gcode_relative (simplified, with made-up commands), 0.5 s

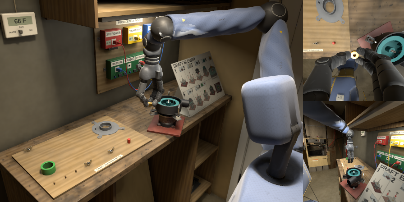R 634 -196 174, 1 2 -100, -11 -99 -2, 13, tips 0 -18 176, 15 17 178, -15 17 177. Base. Camera -30 583 654, 58 -70 -42, -76 -65 4

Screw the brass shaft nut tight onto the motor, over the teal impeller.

G91 G1 X-7.3 Y-95.5 Z12.2 A-0.1 B0.0 C15.1 S0.2
